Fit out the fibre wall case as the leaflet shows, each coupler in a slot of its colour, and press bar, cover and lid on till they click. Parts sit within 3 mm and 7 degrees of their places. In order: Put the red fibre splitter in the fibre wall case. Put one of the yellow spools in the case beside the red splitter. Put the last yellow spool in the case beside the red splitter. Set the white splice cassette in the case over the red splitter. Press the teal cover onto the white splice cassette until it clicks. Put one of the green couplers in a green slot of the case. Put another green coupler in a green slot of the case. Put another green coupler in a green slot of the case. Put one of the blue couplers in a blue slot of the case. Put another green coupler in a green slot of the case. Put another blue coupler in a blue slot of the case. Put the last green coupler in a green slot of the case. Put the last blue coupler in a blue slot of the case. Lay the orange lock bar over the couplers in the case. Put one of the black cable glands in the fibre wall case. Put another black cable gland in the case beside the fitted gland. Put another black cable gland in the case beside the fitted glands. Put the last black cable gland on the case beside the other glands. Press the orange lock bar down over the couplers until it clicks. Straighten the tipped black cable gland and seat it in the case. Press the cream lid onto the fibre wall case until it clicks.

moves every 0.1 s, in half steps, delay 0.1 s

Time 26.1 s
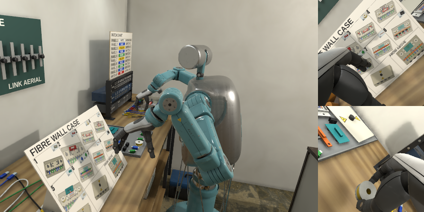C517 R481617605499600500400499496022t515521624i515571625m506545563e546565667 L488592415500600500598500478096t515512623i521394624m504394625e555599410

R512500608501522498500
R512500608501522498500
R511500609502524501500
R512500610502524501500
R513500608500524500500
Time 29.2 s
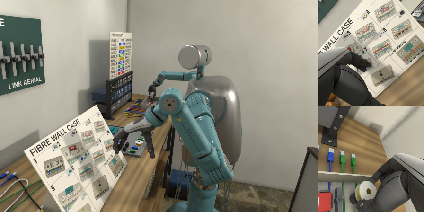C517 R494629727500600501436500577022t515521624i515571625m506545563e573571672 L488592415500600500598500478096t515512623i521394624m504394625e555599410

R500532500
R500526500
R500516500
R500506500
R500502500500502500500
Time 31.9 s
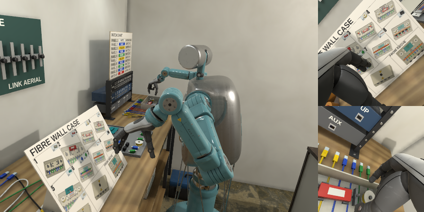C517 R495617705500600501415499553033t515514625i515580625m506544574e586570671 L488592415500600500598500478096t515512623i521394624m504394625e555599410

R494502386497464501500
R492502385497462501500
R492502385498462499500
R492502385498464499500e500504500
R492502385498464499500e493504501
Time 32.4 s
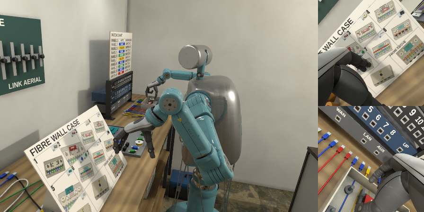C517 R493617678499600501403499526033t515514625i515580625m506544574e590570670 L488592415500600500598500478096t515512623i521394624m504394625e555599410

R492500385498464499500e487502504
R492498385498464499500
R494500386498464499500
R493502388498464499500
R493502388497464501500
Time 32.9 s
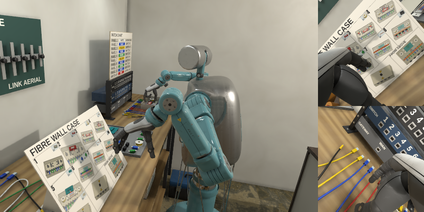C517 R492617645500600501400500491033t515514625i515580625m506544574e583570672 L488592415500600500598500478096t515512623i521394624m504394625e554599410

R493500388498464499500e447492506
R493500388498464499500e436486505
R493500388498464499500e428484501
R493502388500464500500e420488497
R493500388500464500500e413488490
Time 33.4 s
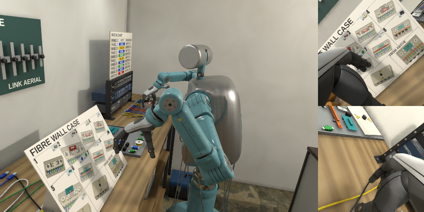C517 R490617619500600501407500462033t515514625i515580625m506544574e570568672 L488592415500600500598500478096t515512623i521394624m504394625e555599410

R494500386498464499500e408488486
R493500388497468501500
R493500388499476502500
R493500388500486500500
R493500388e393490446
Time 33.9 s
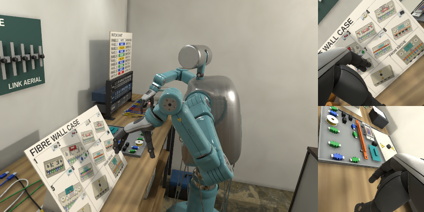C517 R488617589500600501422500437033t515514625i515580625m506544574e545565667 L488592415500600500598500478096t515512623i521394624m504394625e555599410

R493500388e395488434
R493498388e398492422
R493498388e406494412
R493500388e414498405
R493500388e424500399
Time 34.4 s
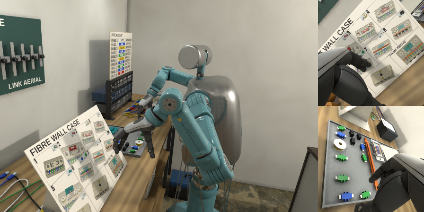C517 R487617560500600501424501435033t515514625i515579625m506544574e517563648 L488592415500600500598500478096t515512623i521394624m504394625e555599410

R494500386e434500398
R493502388e445502390
R494506391e456504394
R494518404e468514406
R496538426e479526428
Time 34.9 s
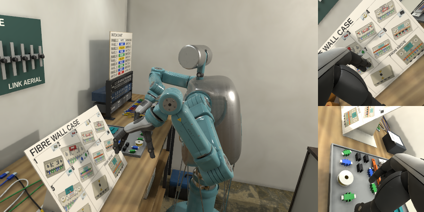C517 R485618530500600501424501435033t515514625i515579625m506544574e501563620 L488592415500600500598500478096t515512623i521394624m504394625e555599410

R497550453e488534453
R498550478e495534479
R499538493e498526495
R500520500e500512500
hold
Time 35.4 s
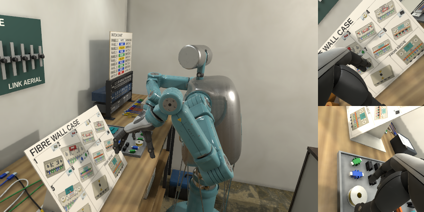C517 R485629519500600501424500435033t515514625i515579625m506544574e498570608 L488592415500600500598500478096t515512623i521394624m504394625e555599410

hold
hold
R500516500
R500532500
R500536500
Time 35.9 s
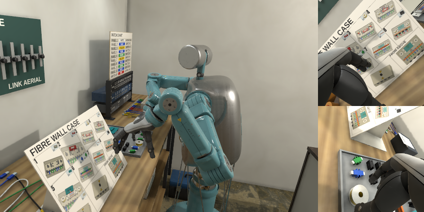C517 R485631519500600500424500435033t515514625i515579625m506544574e498572608 L488592415500600500598500478096t515512623i521394624m504394625e555599410

R500530500
R500518500
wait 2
Rt500503500i500497500
R500500500t500505500i500495500
Rt500505500i500495500
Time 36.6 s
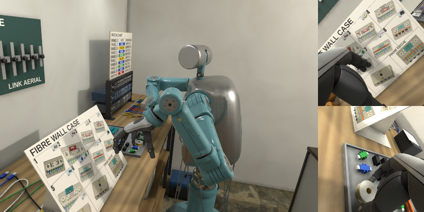C517 R484636519500600500424500435032t515514625i515579625m506544574e498575607 L488592415500600500598500478096t515512623i521394624m504394625e555599410

Rt500505500i500495500
Rt500504500i500495500
Rt500504500i500495500
Rt500501500i500499500
Rt500508498i501492498m500500499
Rt501515497i502485497m500500497
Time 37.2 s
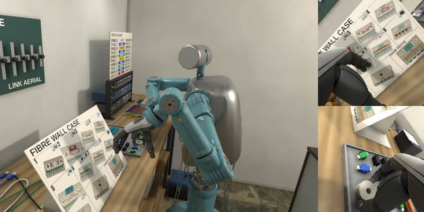C517 R484636519500600500424500435023t515520625i515574626m506544574e498575607 L488592415500600500598500478096t515512623i521394624m504394625e555599410

Rt501520495i502480495
Ri502481495m500500497
Rt501520495i502480495m500500497
Rt502520495m500500497
Rm500500497
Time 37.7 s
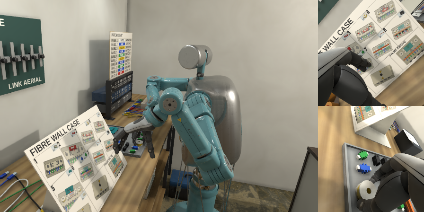C517 R484636519500600500424500435021t515522624i514572625m506544569e498575607 L488592415500600500598500478096t515512623i521394624m504394625e555599410

hold
Rm500500497
R500488500
R500464500t501520495m500500497
R500438504e500458509
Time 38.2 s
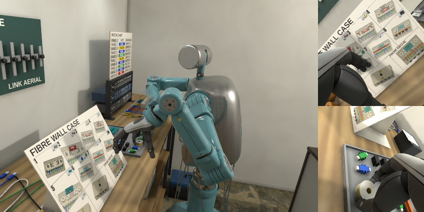C517 R485633519500600500424500435021t515522624i514572625m506544565e498573608 L488592415500600500598500478096t515512623i521394624m504394625e555599410

R500418513500502500500e502444517
R500424538m500501498e509448543
R501446572500504500500e519464575
R501470598e530480597
R502488609500504500500e541490603
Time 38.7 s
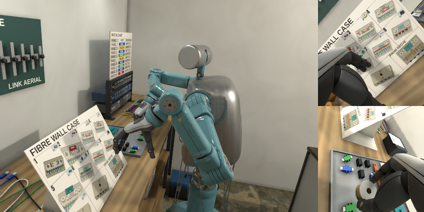C517 R484617533499600500422499437021t515522624i514572625m506545562e502563622 L488592415500600500598500478096t515512623i521394624m504394625e555599410

R503498610
R502502609501504498500
R501502611
R501500611500504500500
R503500612500504500500e588498587
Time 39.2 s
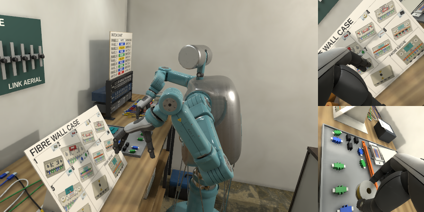C517 R485617562499600499420499440021t515522624i514572625m506545562e519564649 L488592415500600500598500478096t515512623i521394624m504394625e555599410

R501500611503504499500
R501500611
R502500609500504500500
R502500609500504500500
R501500611501504498500
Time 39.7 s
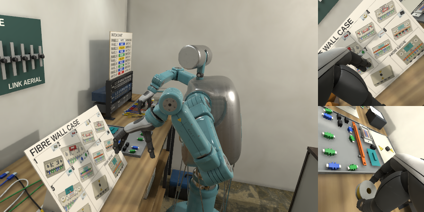C517 R485617591499600500418499442021t515522624i514572625m506545562e544566667 L488592415500600500598500478096t515512623i521394624m504394625e554599410

R501500611
R501500611502504501500
R501500611502504501500
R503500612500504500500
R503500612501504498500
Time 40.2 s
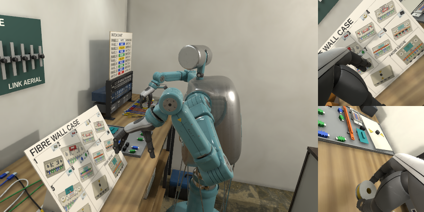C517 R485617617499600500417499445021t515522624i514572625m506545562e563568672 L488592415500600500598500478096t515512623i521394624m504394625e554599410

R501500611
R501500611502502501500
R501500611502504501500t500520495
R502500609
R502500609501504498500
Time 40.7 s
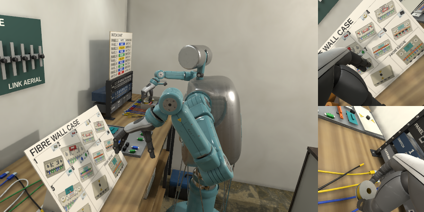C517 R486617646499600500415499447021t515522624i514572625m506545562e575569672 L488592415500600500598500478096t515512623i521394624m504394625e554599410

R501500611
R502502609502504501500
R502510600502504501500e489494503
R501520584
R500530561
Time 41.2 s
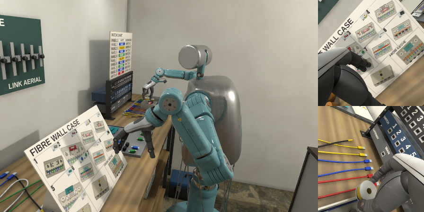C517 R486619676499600500413499450021t514522624i514572625m506545562e574569672 L488592415500600500598500478096t515512623i521394624m504394625e555599410

R501542532501502498500
R500536513
R501518503502502501500
hold
hold
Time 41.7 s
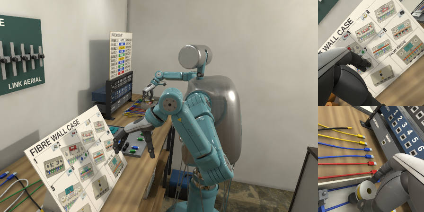C517 R486625680499600500413499451021t514522624i514572625m506545562e573570672 L488592415500600500598500478096t515512623i521394624m504394625e555599410

hold
R498514499
R498528499
R500536500
R501534498498500499500
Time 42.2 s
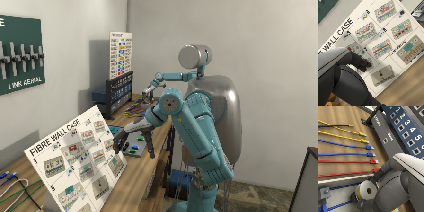C517 R486630680499600501413500451021t514522624i514572625m506545562e572571672 L488592415500600500598500478096t515512623i521394624m504394625e555599410

R501532498
R500528500
hold
R500506500
hold
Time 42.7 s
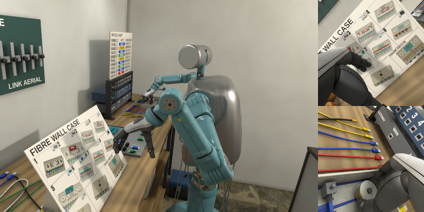C517 R486635680499600500413499451022t514521624i514572625m506545562e571572672 L488592415500600500598500478096t515512623i521394624m504394625e555599410

hold
Rt501510498i502490498
Rt500501500i500499500
Rt500499500i500501500
Rt500499500i500502500
Rt500499500i500502500
Rt500499500
R498500504t500499500i500502500
R493500510t500499500
R491486513t500498500i500503500
R495464509i501501500m500499504
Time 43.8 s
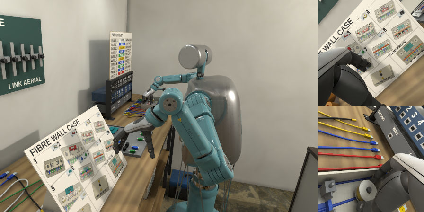C517 R486635681499600500413499451026t514519624i514575625m506545562e570572672 L488592415500600500598500478096t515512623i521394624m504394625e555599410

R494436499501498503500t501495500i500506500m500499506
R491418486499496502500t501490500i500514500m500498507
R488426462500492500500t501486500i500516500m500500506 L500500500
R480448431501490498500t500483500i500516500m500500505
R470472406501488498500t500483500i500515500m500501504e487488500
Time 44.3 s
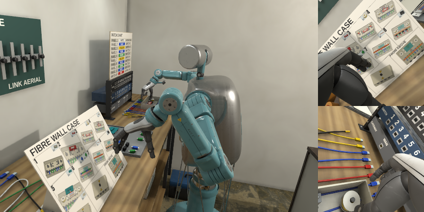C517 R483619677499600500415499447045t515506625i515590625m506543571e570569672 L488592415500600500598500478096t515512623i521394624m504394625e555599410

R467490395500488500500t500486499i500511499e478488500
R468498393500490500500i501506499
R470500394498490499500
R469500396497488501500
R467500395499488502500
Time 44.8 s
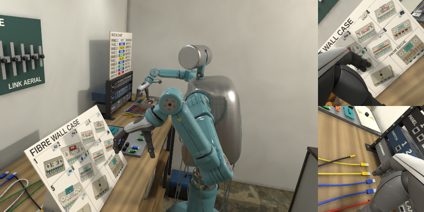C517 R476617652500600500420500440068t515490624i515601625m506544574e565567672 L488592415500600500598500478096t515512623i521394624m504394625e554599410

R468502393500488500500
R468500393500488500500e439488486
R469500396498488499500e435486482
R469498396499488502500e435486477
R470500394499488502500
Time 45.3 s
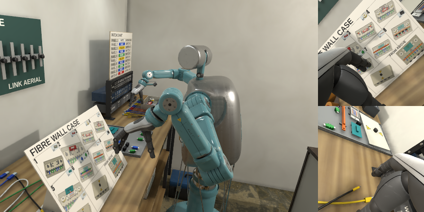C517 R467617622500600500428500431067t515490624i515600626m506544574e546565667 L488592415500600500598500478096t515512623i521394624m504394625e554599410

R470500394500490500500
R467502395500490500500
R467500395500488500500e423488453
R469500396499488502500e426488448
R469498396499488502500e427492441
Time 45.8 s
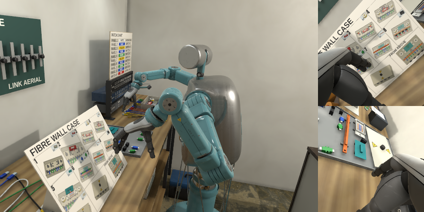C517 R459617596500600500435500424067t515490624i515600626m506544574e530563659 L488592415500600500598500478096t515512623i521394624m504394625e555599410

R467498395499488502500e430496436
R467500395500490500500e434498432
R467500395500490500500e436500424
R470500394499488502500e442502420
R470500394499488502500e447504416
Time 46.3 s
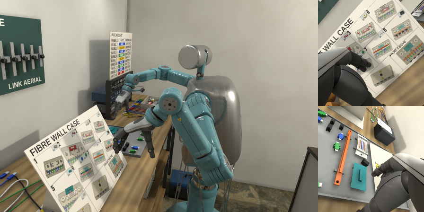C517 R451617569500600500443501418067t515490624i515600626m506544574e512562641 L488592415500600500598500478096t515512623i521394624m504394625e554599410

R469500396499490502500e451504409
R467500395500490500500
R467498395499488502500
R469502396499488502500
R468502397499488502500
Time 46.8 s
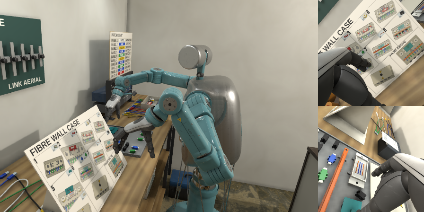C517 R443617541500600500452500413067t515490624i515600626m506544574e500564616 L488592415500600500598500478096t515512623i521394624m504394625e555599410

R472512406499490502500
R477528423499492502500
R484542449500494500500
R491546475502494501500
R495536493
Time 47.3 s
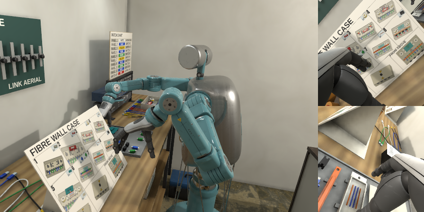C517 R436623518501600500460500408067t515490624i515600626m506544574e498573587 L488592415500600500598500478096t515512623i521394624m504394625e555599410

R498518499
R499506502499500502500
hold
hold
R500516500e501502498
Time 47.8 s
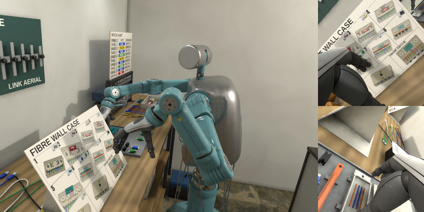C517 R436627518500600500461500408067t515490624i515600626m506544574e498575586 L488592415500600500598500478096t515512623i521394624m504394625e555599410

R499532502e502512496
R499538502e503518495
R497530501e503516495
R500518500
hold
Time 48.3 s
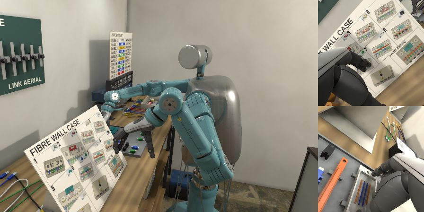C517 R436634518500600500461500408067t515490624i515600626m506544574e498578585 L488592415500600500598500478096t515512623i521394624m504394625e555599410

Ri500504499
Rt501505501i500499500
Rt501507501i500497500
Rt500507501i500496500
Rt500506500i500503499
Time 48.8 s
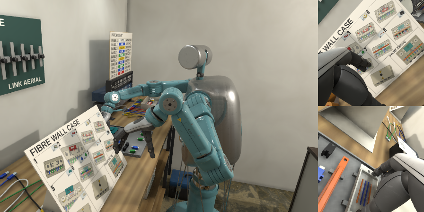C517 R436634518500600500461500408064t515493624i515599626m506544574e498578585 L488592415500600500598500478096t515512623i521394624m504394625e555599410

Rt500504501i500501500
Rt500510502i500493501m500500498
Rt500516503i500485503m500500497
Rt500517502m500500497
Rt500517501i500486502m500500497
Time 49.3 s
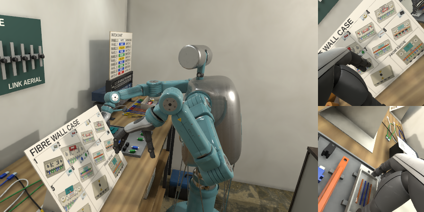C517 R436634518500600500461500408059t515496625i515597626m506544571e498578585 L488592415500600500598500478096t515512623i521394624m504394625e555599410

Rm500500497
Rm500500497
Ri501486502m500500497
hold
Rt501517501i501485502m500500497
R498490499500502500500
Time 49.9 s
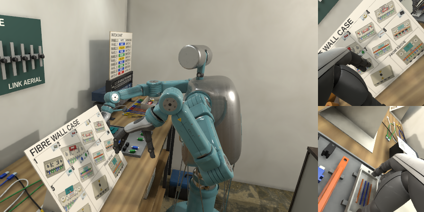C517 R436634518500600500461500408059t515497625i515597626m506544566e498578585 L488592415500600500598500478096t515512623i521394624m504394625e555599410

R500464500m500500497
R502438505500512500500
R505426516500526500500
R511434535500534500500e496456572
R518452557498538499500e500470590
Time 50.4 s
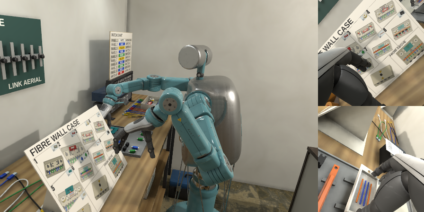C517 R436621521499600500450500414058t515498625i516598626m506544563e497570591 L488592415500600500598500478096t515512623i521394624m504394625e554599410

R520474574498538499500
R525490581498538499500
R527498582501538498500
R527500582501538498500
R525500581501538498500
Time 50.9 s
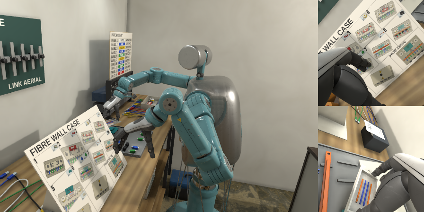C517 R442617540499600500423499436058t515498625i516598626m506544563e500562615 L488592415500600500598500478096t515512623i521394624m504394625e554599410

R524500583499538497500
R524500583501538498500e531478561
R524500583500538500500e530482554
R525500581500538500500e533486553
R524500583501540498500
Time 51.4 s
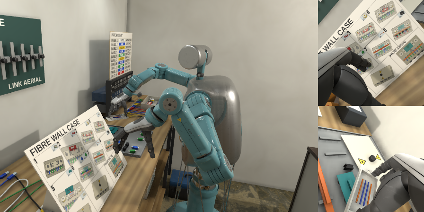C517 R449617562499600500406499466058t515498625i516598626m506544563e507557632 L488592415500600500598500478096t515512623i521394624m504394625e555599410

R524500583501540498500
R525502581501538498500
R524500583501538498500
R524500583500538500500e538490540
R524500583500538500500e539492538
